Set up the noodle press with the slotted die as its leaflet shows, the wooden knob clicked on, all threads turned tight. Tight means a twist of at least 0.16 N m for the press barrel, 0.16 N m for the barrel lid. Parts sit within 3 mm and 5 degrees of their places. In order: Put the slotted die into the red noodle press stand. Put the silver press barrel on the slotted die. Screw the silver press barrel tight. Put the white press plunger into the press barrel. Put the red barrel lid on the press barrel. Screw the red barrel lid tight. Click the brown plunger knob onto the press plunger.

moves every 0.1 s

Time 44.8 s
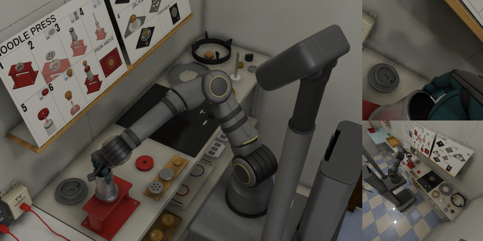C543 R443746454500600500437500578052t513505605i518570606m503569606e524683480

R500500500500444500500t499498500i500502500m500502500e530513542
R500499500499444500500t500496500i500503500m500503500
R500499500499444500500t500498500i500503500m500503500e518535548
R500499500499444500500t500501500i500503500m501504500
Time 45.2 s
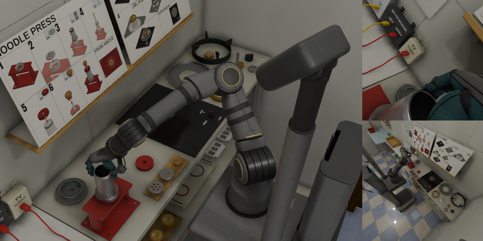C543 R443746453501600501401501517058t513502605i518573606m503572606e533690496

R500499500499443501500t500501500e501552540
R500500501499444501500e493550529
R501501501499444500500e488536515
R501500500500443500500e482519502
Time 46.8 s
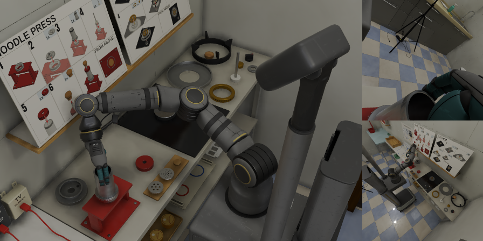C543 R444746453500600500527500404053t513503605i518569606m504567606e509711494

R500500501500540500500i500500499m500499500
R500499501500554500500t500506500i500497499m500496500
R500499501500558501500t500512500i500493499m500494499
R500499501499558501500t500516499i500490499m500493498
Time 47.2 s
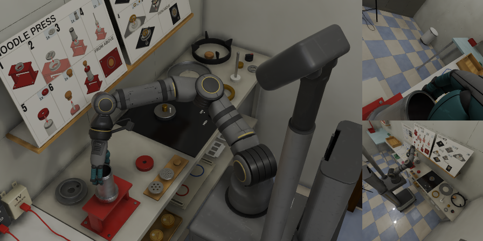C543 R444746453500600501468501405050t512505605i518568605m504567605e524703501

R500499501499558501500t501515499
R500500501499558500500t502515499i499490499m500493499
R500500501499558500500m500492499
R500500501500558500500
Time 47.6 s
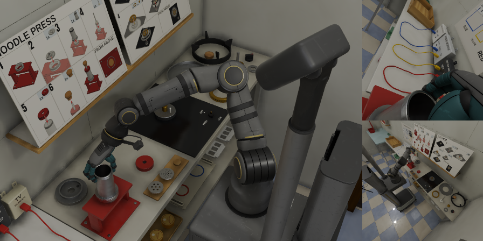C543 R443746453501600500412501452049t512506605i518567605m503567605e538683491

R500501501500558500500
R501501500500557500500
R501500500500557501500
R501499501501557501500e486500481
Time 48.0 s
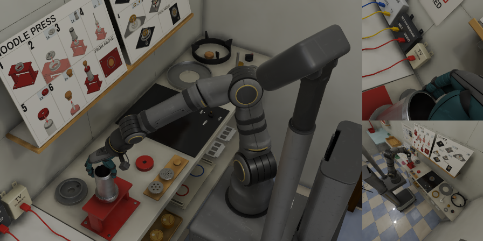C543 R443746453501600500401502514049t512506604i518567605m503567606e541670461

R501500501501557501500e472510512
R501500501501552501500e462517525
R501500500501546501500e456526532
R501500499501539500500e450539542
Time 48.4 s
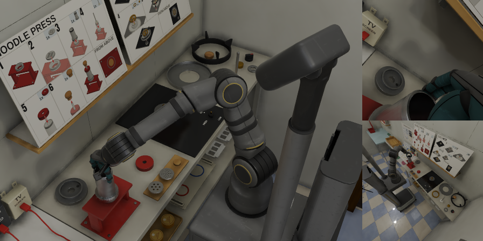C543 R443746454500600500438500579049t512507605i518568605m503568606e529675468

R501500500501527500500e460535535
hold
R501500499500504500500
hold
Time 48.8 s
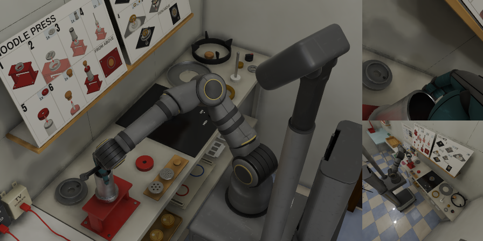C543 R443746454500600500459500591049t513506605i518568605m503567606e519684477

R500500499
R500499500
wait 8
R500500500500499500500t501507500i499494500m500496499
R500500499500495500500t501500500i500499500m500499500
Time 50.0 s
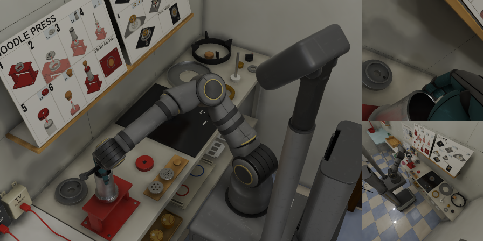C543 R443746454500600500459500591049t513506605i518568605m503567606e519684477

R500500499500478500500t500499500i500501500m500501500
R500500499499460500500t500498500i500502500m500502500
R500500499500448500500t500498500i500502500m500502500e533501534
R501499499500444501500t500497500i500502500m500502500
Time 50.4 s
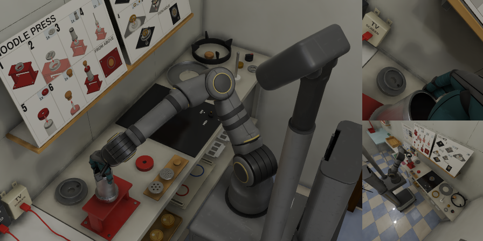C543 R443746453501600500425500566054t513504605i518571605m502570606e527683484

R500499500499444501500i500503500m500504500e526523546
R500499500499444500500t500499500m500503500
R500499501499444500500i500503500m501503500e510545545
R500499501500444500500t500501500
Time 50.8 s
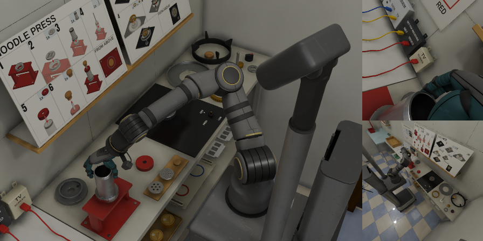C543 R443746453501600500400500508059t513502605i518573605m502574606e534694500

R500500501499444500500
R501501500499443500500m500501499e488537516
R501501500499443500500e483520503
R501500501500443501500e477507493
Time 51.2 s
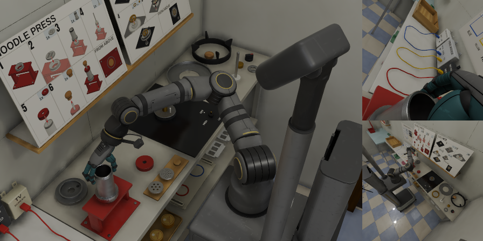C543 R444746453501600500427501432059t513503605i518575605m503575605e530708507

R500500500500444501500e469506487
R500500500500443501500e463504480
R501500500500443500500
R501499500500446500500t500503500i500498500m500497500e458505469
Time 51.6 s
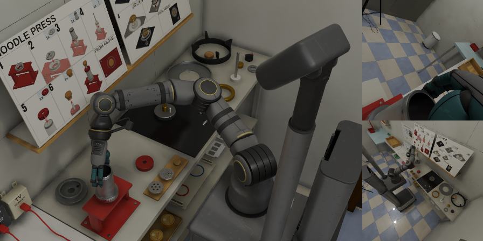C543 R444746453500600500491500400060t513503605i518575605m503575605e518711501

R501499500500463500500t500505500i500495500m500495500
R500499500501481500500t499500500m500495500
R501500501501493500500t500499500i500495500m500495500
R501500501501497500500i500495500m500495500
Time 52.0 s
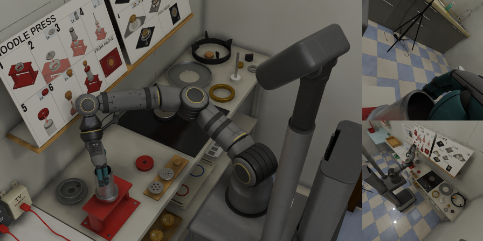C543 R444746453500600499525499403054t513503604i518570605m503570605e510712494

R501500501501498500500i500495500m500495500
R500499501501502500500i501500500m500495500
R499499501500520500500t500501500i500499500m501500500
R499500501500540500500t500508501i500496500m500499500
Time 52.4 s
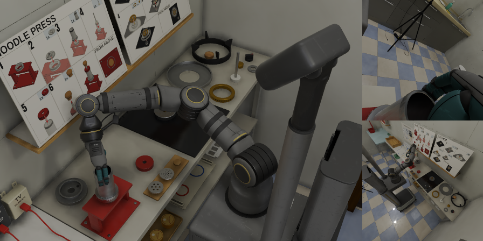C543 R444746453500600500519500402052t513502604i518568605m503566605e511711495

R500499501500553500500t500514500i499492499m500497499
R501499500500557500500t501516500i499490499m500495499
R500499500499558500500t502515499
R500499500499558501500t502515499i500490499m500494499
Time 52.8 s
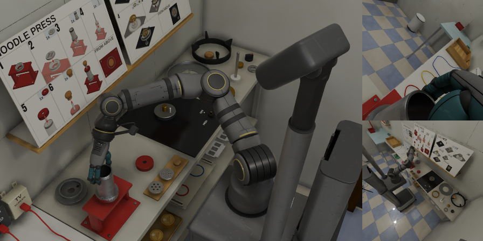C543 R443746453500600501460501408049t512505605i518567605m503566605e528700501

R500499500499558501500e540439463
R501500500499558501500
R501500500499559500500t503515499
R501502499500558500500
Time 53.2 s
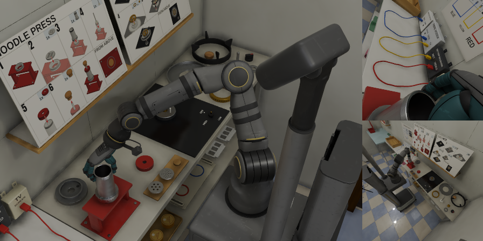C543 R443746453500600500405500469049t511505605i518567606m503567605e540677483

R501501499500557500500
R501499499500556500500t505515500
R501499500500557500500e486501484
R501499500501557501500t507514499i499489498e471510513
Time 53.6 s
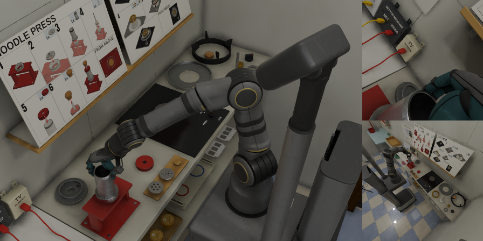C543 R443746454502600499408502540049t510507605i518568606m503568605e539670460

R500499500501552501500e462517525
R500500499501545501500e456526533
R500500498501539500500e450540543
R500499499501527501500t503513499e459538537
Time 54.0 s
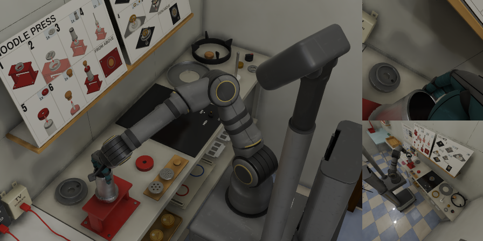C543 R443746454501600500448500585049t513507605i518569605m503568605e524679472

R499499499500514501500
hold
hold
R500500500
hold
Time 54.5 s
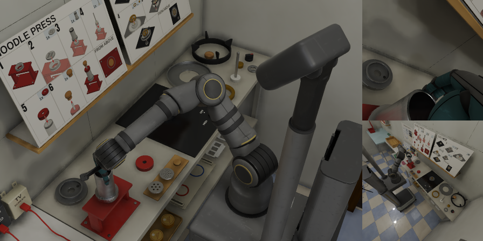C543 R443746454500600500459500591049t513506604i518568605m503567605e519685477

hold
hold
R500500500
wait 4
R499499499500499500500t501507500i500493499m501496499
R499499498500495500500t500501500i500499500m500499500
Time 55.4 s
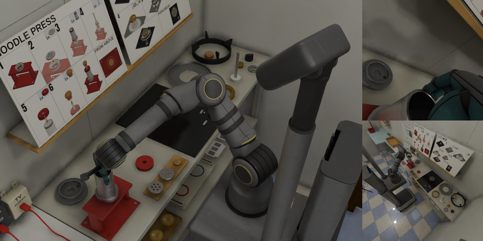C543 R443746454500600500458500591049t513506604i518568605m503567605e519685478

R499499497500478500500t500499500i500501500m500501500
R499499497500460500500t500499500i500502500m500502500
R500500498500448500500t500498500i500502500m500501500e532502534
R500500499500444500500t500497500i500502500m500501500
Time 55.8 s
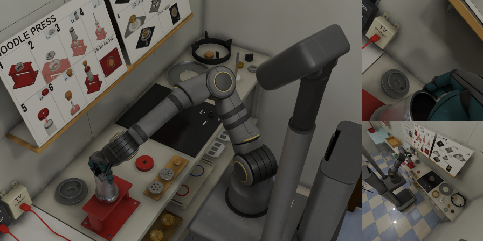C543 R443746453500600500425500566054t513505604i518571605m502570605e526684484

R500499500499443500500t500497500i500503500m500503500e526524546
R500499500499444501500t500499500
R500499500499444501500i500503500m500503500e511544544
R500499501499444501500m501503500
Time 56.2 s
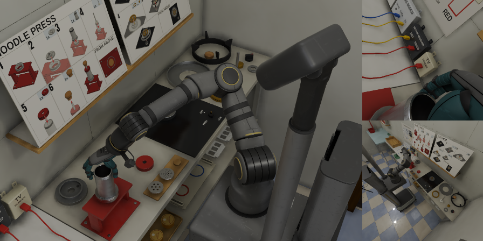C543 R443746452500600500401500489059t513502604i518574605m502574605e534695501

R500500501500444500500t500501500m501502500
R501501501500444500500e488535514
R501501500500443500500e483517501
R501500501500443500500e477505492
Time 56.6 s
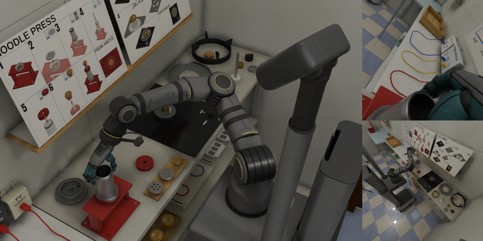C543 R444746453500600501433500426060t513503604i518575605m503575605e530708507

R500500500500443500500e469503485
R500499500500443500500e463505480
R500499500500443500500e458505473
R501499500500447500500i500496500m500497500
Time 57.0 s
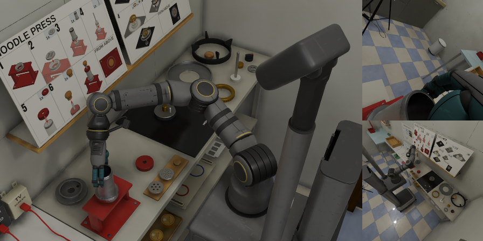C543 R444746453500600500491500400060t513503604i518575605m503575605e517710501

R501500500500463500500i500494500m500495500
R501500500500481500500i500494500m500495500
R501500501501493500500i500495500m500495500
R501500501501497500500i500495500m500495500
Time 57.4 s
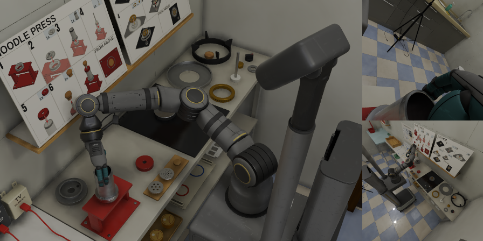C543 R444746453500600499525499403054t513502604i518569605m503570605e510712495

R501500501501497500500i500495500m500495500
R500500501500501500500i500500501m500495500
R500500501500520500500i500501500m500495500e516491512
R500499501500540500500t500507500i500496499m500499499
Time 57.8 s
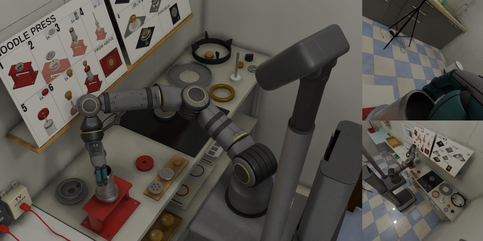C543 R443746453500600500513500401052t513502604i518568606m503565606e511712496

R500499501500553500500t500513500i500492499m500498499
R500499501500557500500t501518500i500490499m500495499
R500499500499558500500m500494499
R500499500499559500500t502517499i499489498m500493498
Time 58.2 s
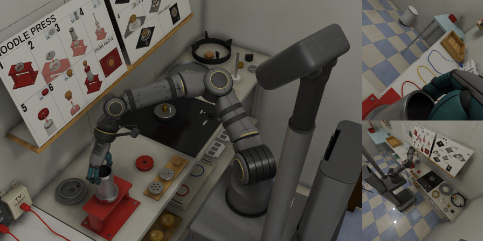C543 R443746453500600501444501417049t511505605i518566605m503566606e528700501

R500499499499559500500t503517499
R500500499499558500500
R501500499499558500500
R501501499500558500500
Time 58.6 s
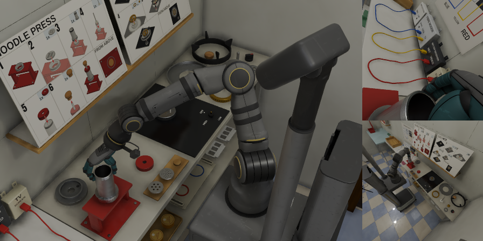C543 R443747453501600500402501478049t511505605i517566605m503566605e539678483

R501501499500558500500
R501499499500558501500t506516499m501493499
R501499499500558501500e485501483
R501499499501557501500e471511513
